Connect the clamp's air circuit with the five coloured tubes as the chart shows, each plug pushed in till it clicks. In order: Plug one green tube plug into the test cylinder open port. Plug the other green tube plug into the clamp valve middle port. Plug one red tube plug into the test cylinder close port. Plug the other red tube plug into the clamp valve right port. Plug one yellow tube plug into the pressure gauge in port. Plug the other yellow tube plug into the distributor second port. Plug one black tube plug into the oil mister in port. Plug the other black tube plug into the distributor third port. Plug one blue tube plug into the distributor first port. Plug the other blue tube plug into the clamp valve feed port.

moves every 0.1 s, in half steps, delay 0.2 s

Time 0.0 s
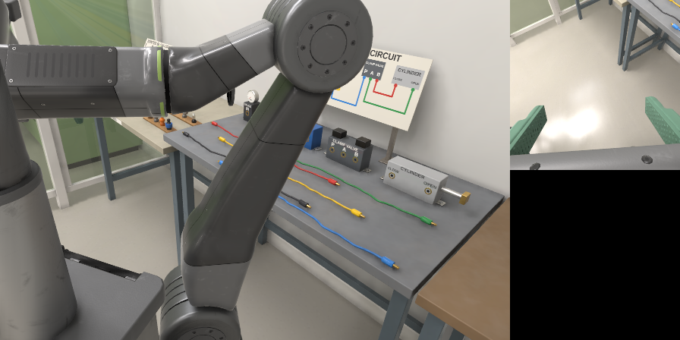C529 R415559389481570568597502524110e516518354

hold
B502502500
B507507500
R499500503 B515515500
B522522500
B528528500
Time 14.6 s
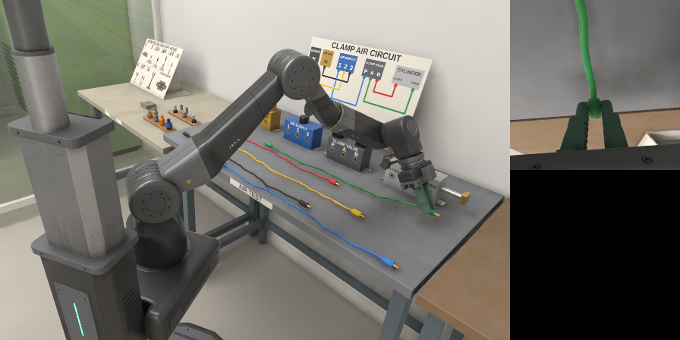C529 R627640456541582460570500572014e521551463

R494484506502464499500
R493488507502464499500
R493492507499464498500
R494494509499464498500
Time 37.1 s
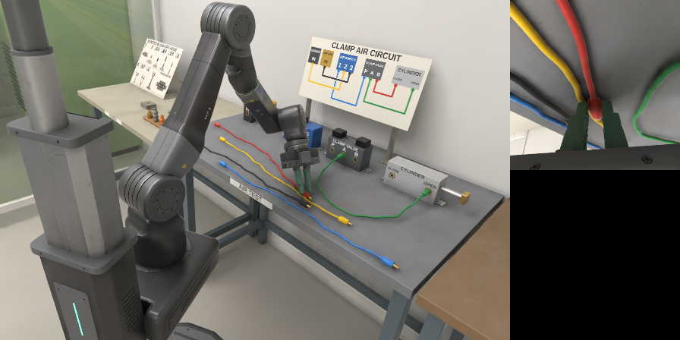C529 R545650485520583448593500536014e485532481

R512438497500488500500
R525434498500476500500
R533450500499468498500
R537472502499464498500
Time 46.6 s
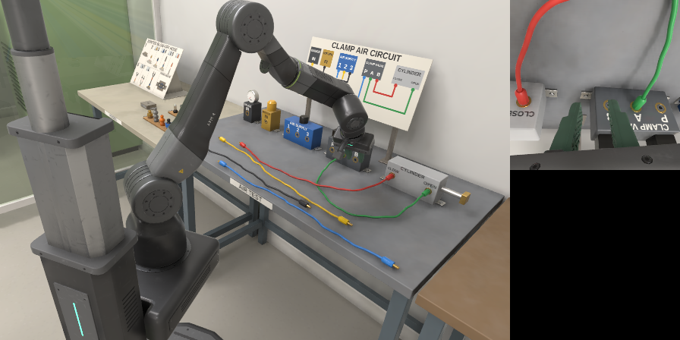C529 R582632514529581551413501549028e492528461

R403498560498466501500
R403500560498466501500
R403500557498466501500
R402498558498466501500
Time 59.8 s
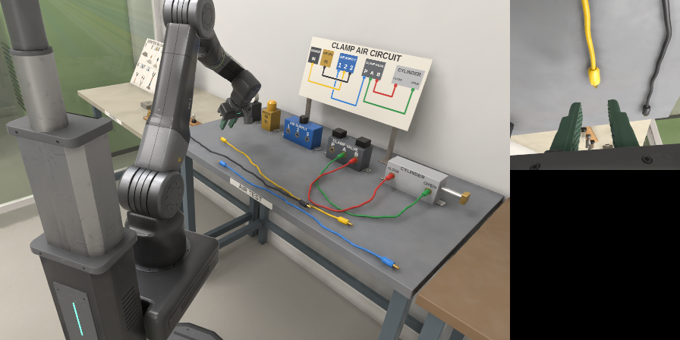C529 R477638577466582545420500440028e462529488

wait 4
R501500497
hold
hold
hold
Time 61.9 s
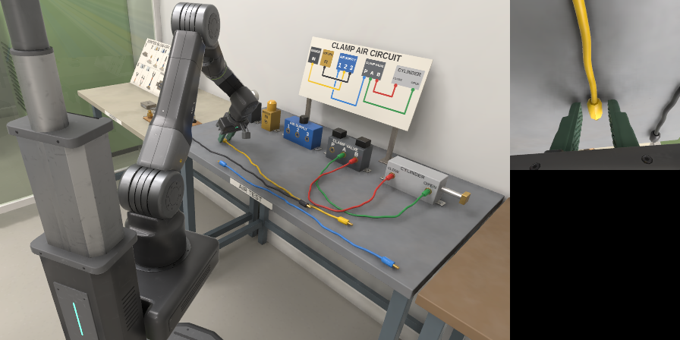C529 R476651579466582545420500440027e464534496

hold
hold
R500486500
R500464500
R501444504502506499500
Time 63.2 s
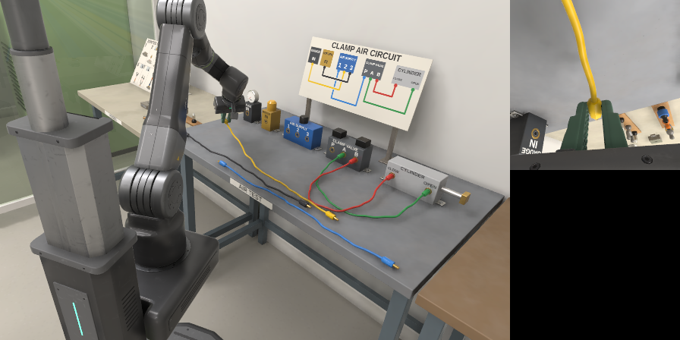C529 R477635592487582555403500477014e455530491

R504500536503538501500
R502500535503538501500
R502498535502538499500
R503498534502538499500
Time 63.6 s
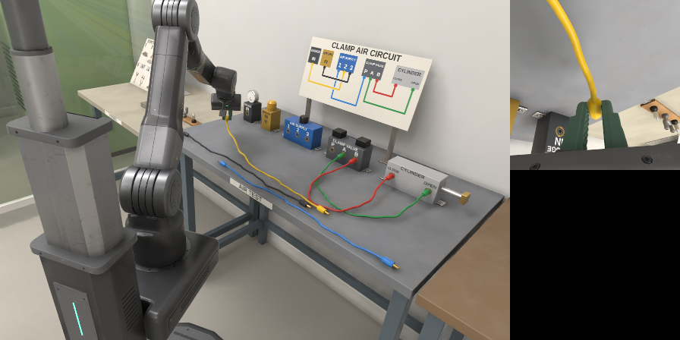C529 R478635600503582557400501505014e451532495

R503500534503538501500
R505498533503538501500
R504498531500538500500
R505498533500540500500
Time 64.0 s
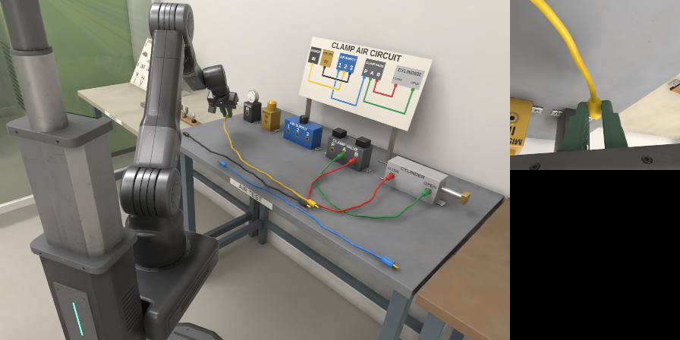C529 R478635608519581555406501533014e447536502

R503500534502538499500
R505502533503538501500
R509504535503538501500
R515514538502534499500
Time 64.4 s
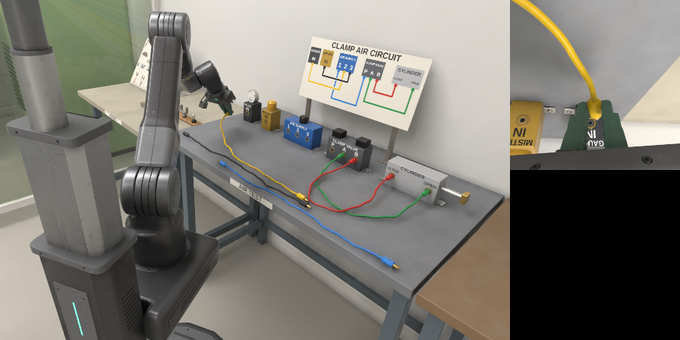C529 R479636615534581547419500559014e444543509

R525526541502526499500
R529530536500516500500
R525524524500506500500
R516514513
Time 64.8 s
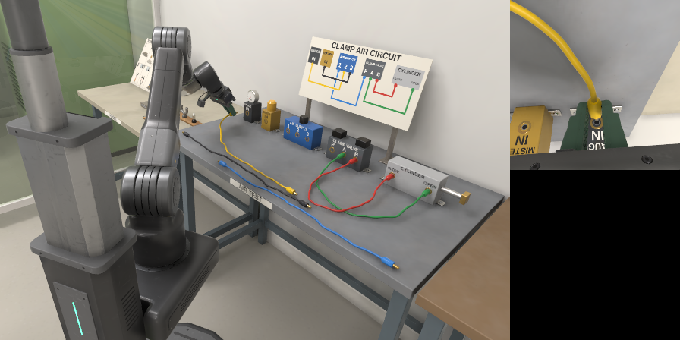C529 R484641624543581539432500574014e444555519

hold
R502502499
hold
R501498497
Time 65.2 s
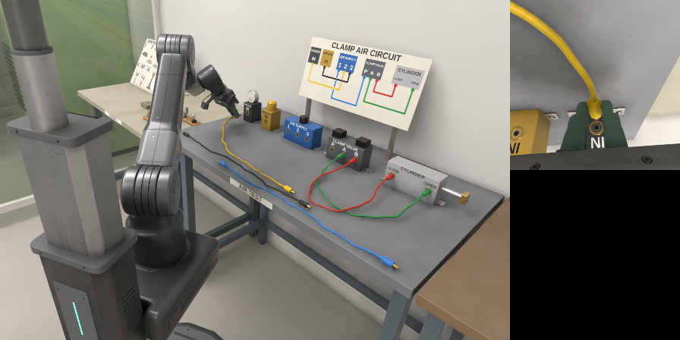C529 R486643626544581540433500574014e445557521

hold
R508498502
R520498513499500503500
R529498519
R528498520498500501500
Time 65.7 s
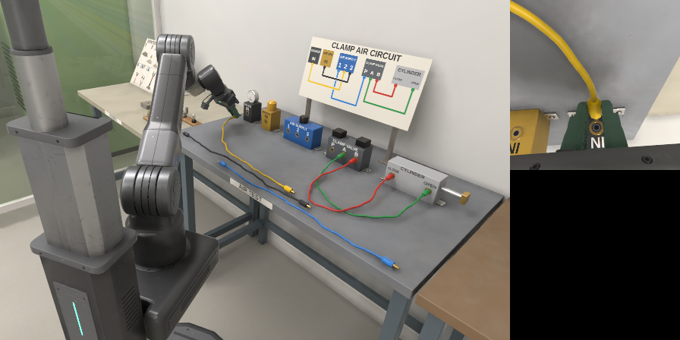C529 R487643627543581539433500574014e446559522

R521498517
R517496515
R517498511
R516498509
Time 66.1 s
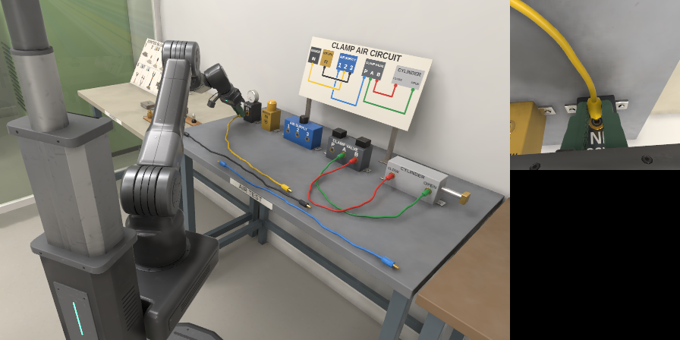C529 R492643632542582538433500574014e449563525

R515498512
R515498512
R516498513
R519498514
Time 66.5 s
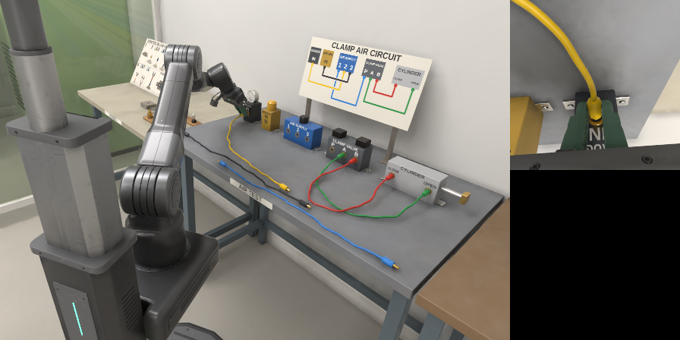C529 R494643633542583537433501574014e450566527

R517498515
hold
R509500506
R503500501
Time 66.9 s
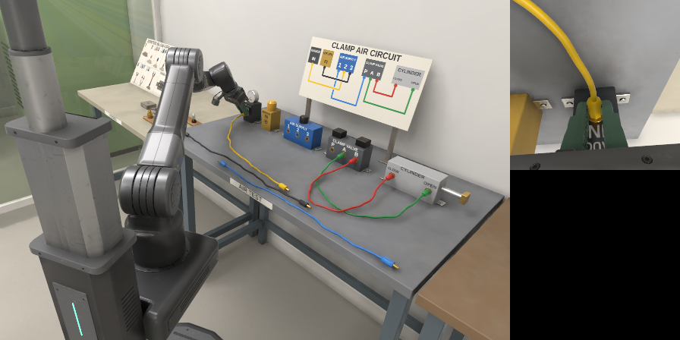C529 R495643634542583537433501574014e450568528

R499500496
hold
hold
R502500496500500500514
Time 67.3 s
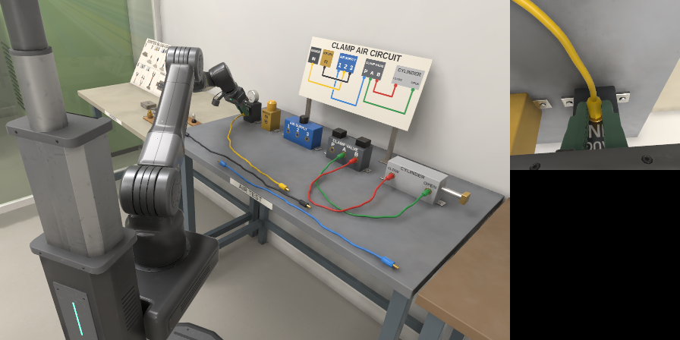C529 R495643635542582539433500574014e450566527

hold
hold
R501498497
R498494497
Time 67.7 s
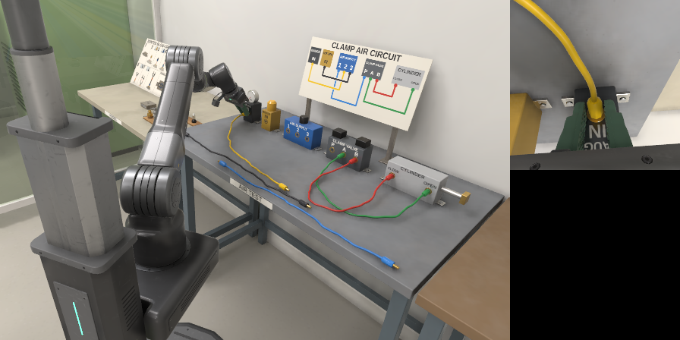C529 R496643634542582539432500574028e450566527

R488478489
R480460477500502500500
R481448453500508500500
R490448430500516500500
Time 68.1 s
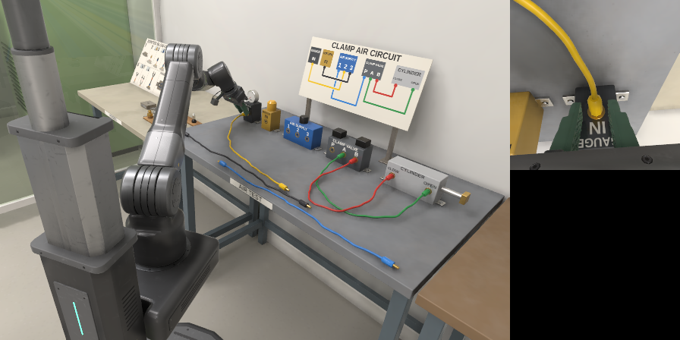C529 R493639632543582539433500574028e449562524

R508464411501526502500
R525486400501534502500
R534498396498538501500
R534500396498540501500
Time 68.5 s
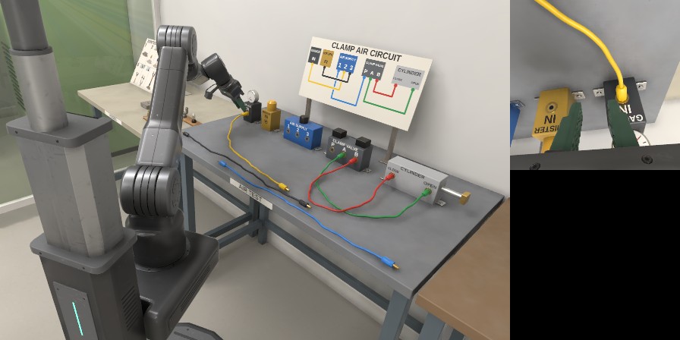C529 R494631614548582531447499585028e448548514

R533500394498540501500
R535500393499538503500
R533498394501538502500
R533498394500540500500
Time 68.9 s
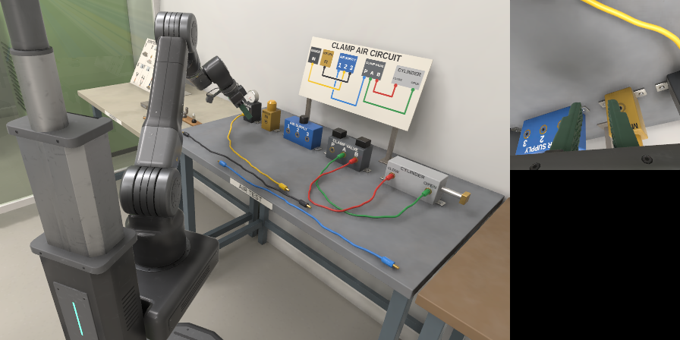C529 R501632591554583516474499597028e450539505

R531500395498540501500
R531500395498538501500
R531500395498538501500
R530498394498538501500
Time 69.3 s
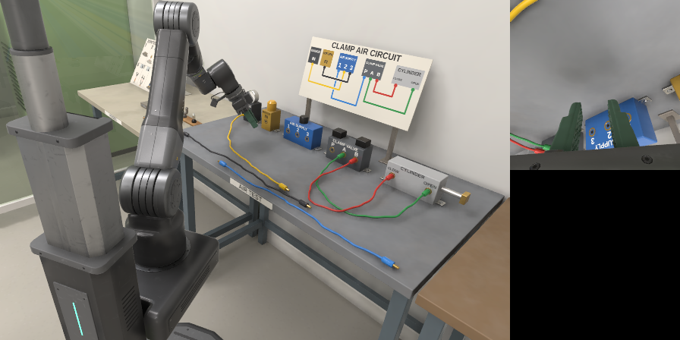C529 R508632569556583500503498600028e452533496

R530500394501540502500
R528500395501540502500
R530498396498538501500
R530498396498538501500
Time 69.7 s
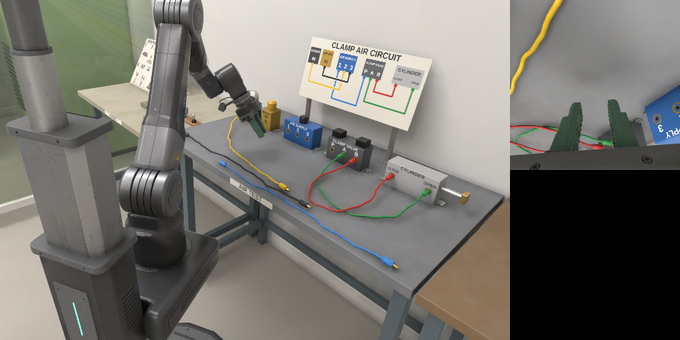C529 R515632546552584484532498595028e456528488

R528500397498538501500
R527498396498538501500
R525498397500538500500
R525498397501538502500
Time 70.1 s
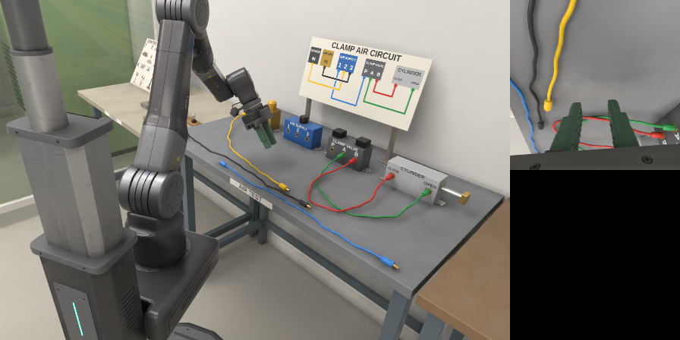C529 R521632523544584469558499582028e460524480

R525502397499538503500
R525506404498536501500
R518524430500526500500
R508538458500514500500
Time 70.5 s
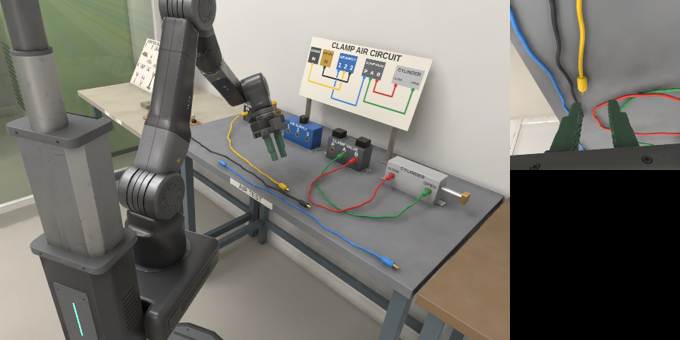C529 R527633501533585459578500562028e464522473

R502528482499506498500
hold
R499500498500500500500
hold
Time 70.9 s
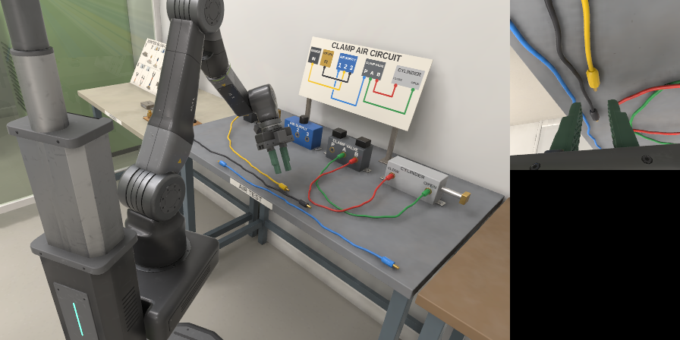C529 R528638496531585456582500557028e467523474

R500502500
R501516497500498500500
R503532493500494500500
R503542493500494500500
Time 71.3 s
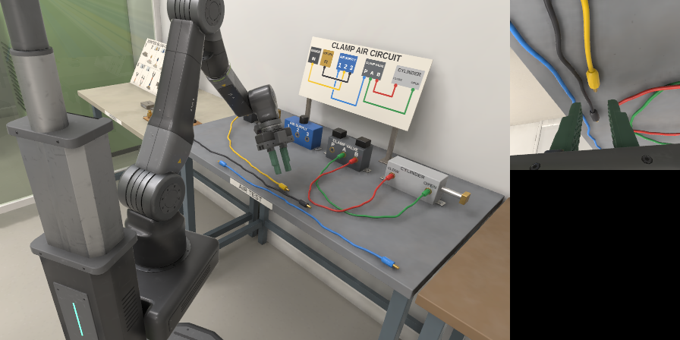C529 R528640495530585456582500557028e468524475

R501542494500496500500
R499534498
R499522498
R499510498
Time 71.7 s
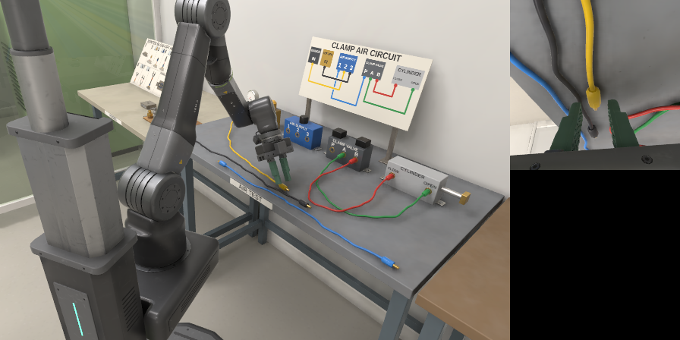C529 R529649495532585457580500560028e471527480

hold
hold
R499498498500500500472
hold
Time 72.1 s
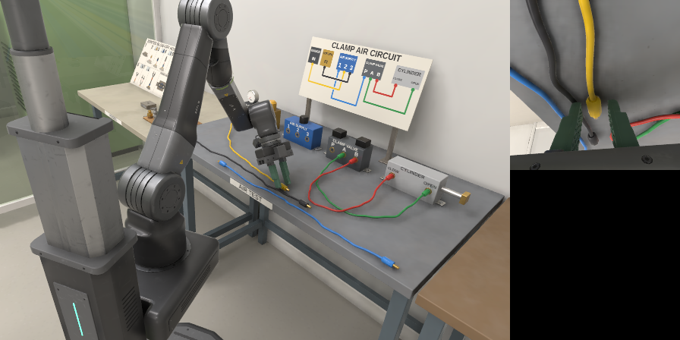C529 R529650495532585457580500560028e472528481

hold
hold
R497496499
R497478499
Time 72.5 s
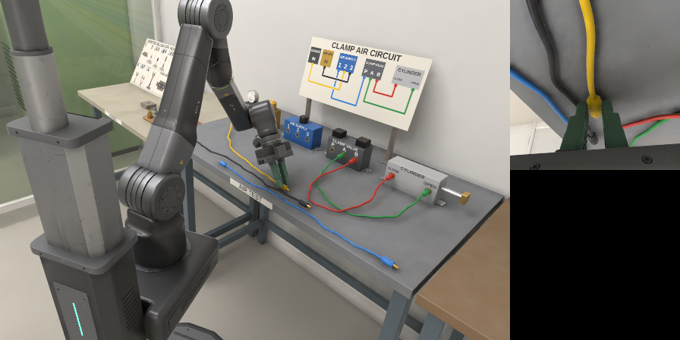C529 R529650494532585457580500560014e472528481

R498456501500498500500
R501438512500490500500
R502430528500480500500
R503446541500472500500
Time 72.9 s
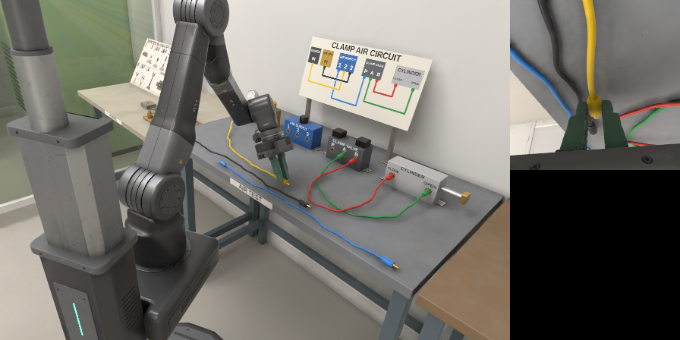C529 R529642496533585458578500562014e468524476

R503472548499466498500
R503490551501464497500
R501496552502464499500
R501498552500464500500
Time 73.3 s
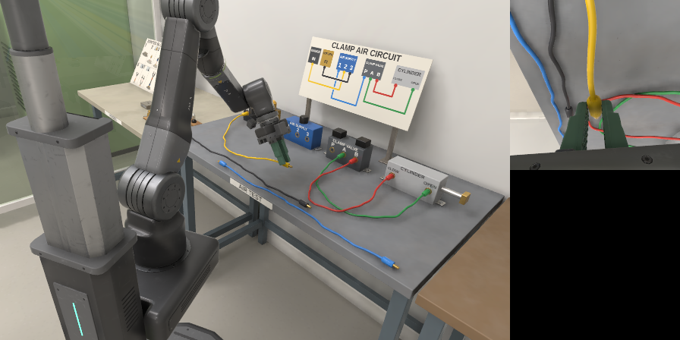C529 R530634506543584467561500579014e464522473

R503500551500464500500
R501500552502464499500
R501500552502464499500
R501500552502464499500
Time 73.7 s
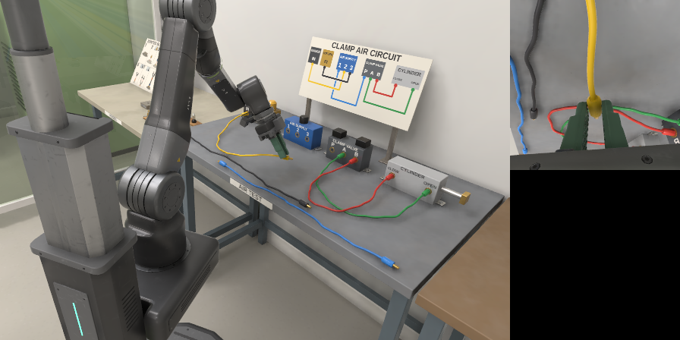C529 R530634518550584480537500593014e463523475

R501500552502464499500
R499498553500462500500
R499498553500462500500
R501498552502464499500
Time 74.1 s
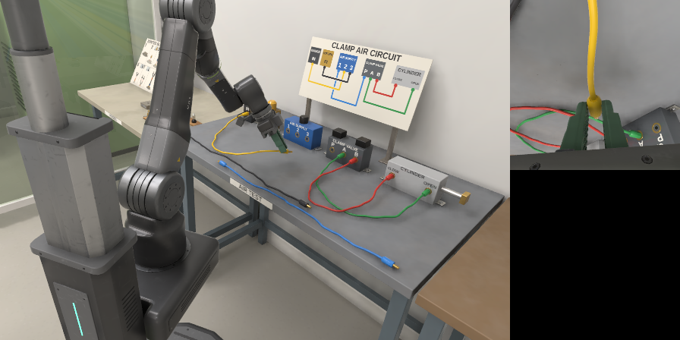C529 R531635530554584495510500600014e462523477

R500500550502464499500
R498500552500464500500
R498498552500464500500
R498498552502464499500
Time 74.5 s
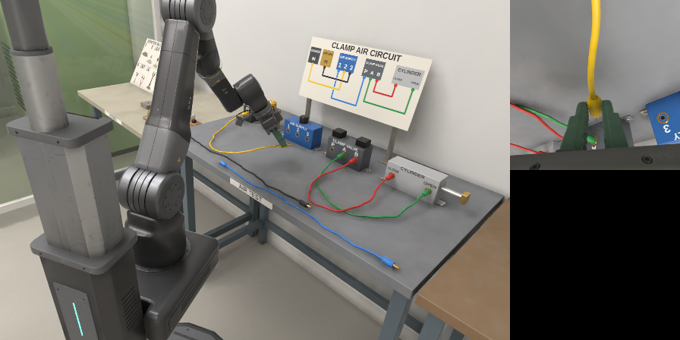C529 R531635542554584510482500598014e463524479

R498498552502464499500
R497500553500464500500
R497500553500464500500
R500504555502464499500
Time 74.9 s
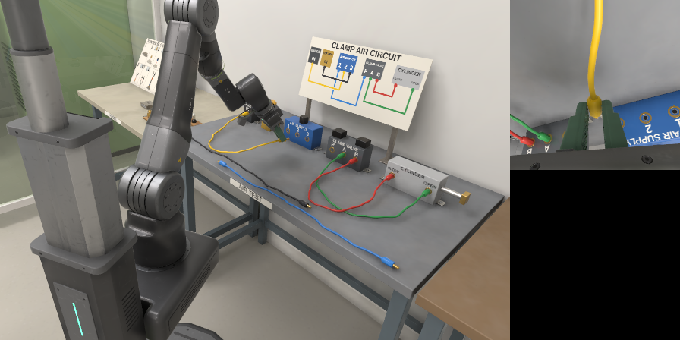C529 R531635554550583524456500590014e464526482

R506508556503466501500
R515520552501474502500
R523528545500484500500
R524528532500492500500
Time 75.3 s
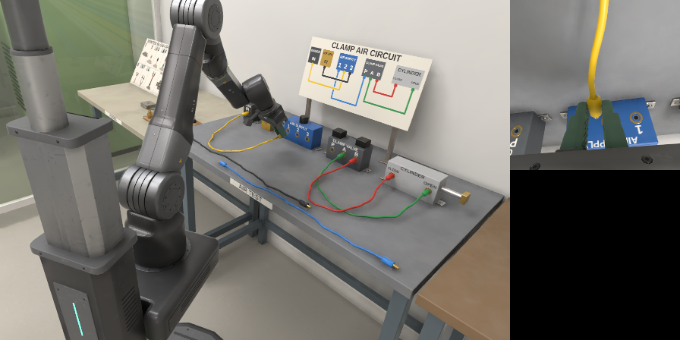C529 R532638566542583536436500577014e467530488

R518520519
R510508508
hold
R499498498
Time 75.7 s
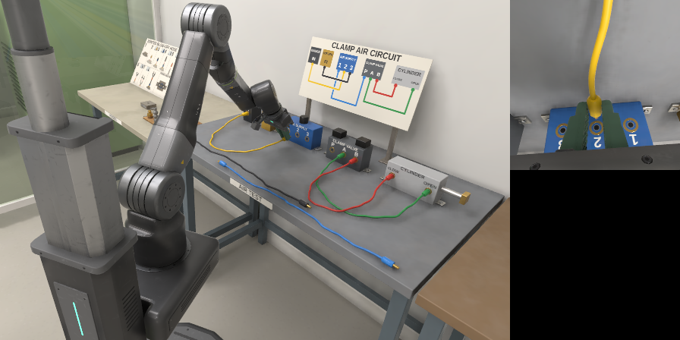C529 R536642571541584537433500574014e471534493

hold
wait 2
R511500505
R522500514
R525500519
